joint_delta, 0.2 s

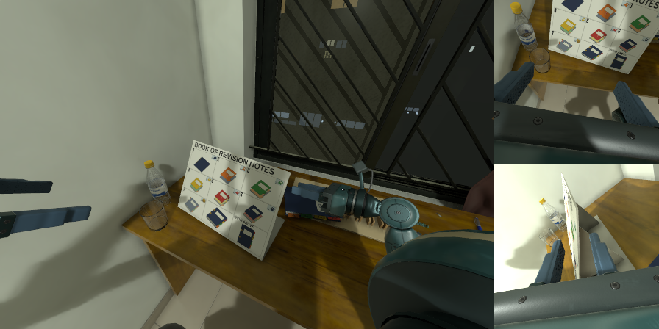R joints -13 14 42 136 82 -73 161, 385 -307 989, 84 51 -19, 44 -84 -33, 36. L joints 52 60 -17 135 -92 81 13, 403 175 1113, 54 -56 -63, -75 -67 -5, 110. Torso joints 358. Base. Camera 112 -34 1305, 77 -32 -55, -38 -93 0

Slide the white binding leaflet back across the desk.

R501450505471555533466500 L497501501501499498499500 T501 B500500500
